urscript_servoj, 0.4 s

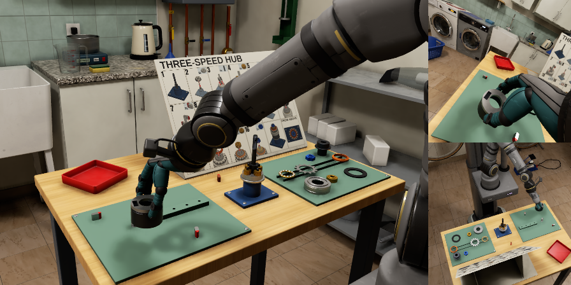R joints -116 9 -86 128 -18 12 67, 433 214 83, 7 34 -94, 98 -20 0, 47, tips 12 8 105, 20 68 106, 6 68 105. Torso joints 529. Base. Camera -116 465 422, 77 -54 -36, -56 -83 3
servoj([-2.0201, 0.1569, -1.5095, 2.2405, -0.3059, 0.2145, 1.1640])
rq_move(105)
set_thumb([0.012, 0.008, 0.105])
set_index([0.020, 0.068, 0.106])
set_middle([0.006, 0.068, 0.105])
set_torso([0.529])
set_base([0.000, 0.000, 0.0000])

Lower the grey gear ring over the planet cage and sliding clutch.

servoj([-2.3804, 0.3262, -2.0165, 2.2056, -0.1450, 0.4536, 1.2129])
rq_move(155)
set_thumb([0.014, 0.035, 0.100])
set_index([0.019, 0.056, 0.104])
set_middle([0.005, 0.055, 0.102])
set_torso([0.531])
